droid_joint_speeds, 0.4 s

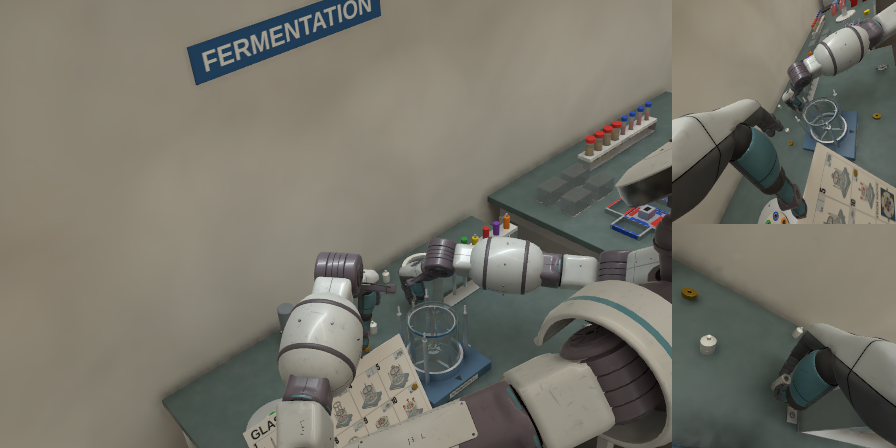R joints 54 21 -49 75 14 -67 51, 837 -121 38, 0 0 -100, 98 -18 0, 3, tips 22 40 153, 24 73 154, 9 54 84. L joints 68 62 -53 119 76 -65 2, 609 211 328, 1 1 -100, -67 74 0, 119, tips 21 14 152, 30 -130 154, 6 -130 154. Torso joints 543. Base. Camera -360 892 1378, 70 -46 -55, -61 -79 -12

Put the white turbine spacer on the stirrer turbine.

[0.02, 0.02, 0.03, 0.10, 0.03, -0.10, -0.02, 1.00, 0.000, 0.000, 0.000, 0.000, 0.000, 0.000, 0.001, 0.000, -0.006, 0.00, 0.00, 0.00, 0.00, 0.00, 0.00, 0.00, 0.00, 0.000, 0.000, 0.000, 0.000, 0.000, 0.000, 0.000, 0.000, 0.000, 0.000, 0.000, 0.000, 0.000]
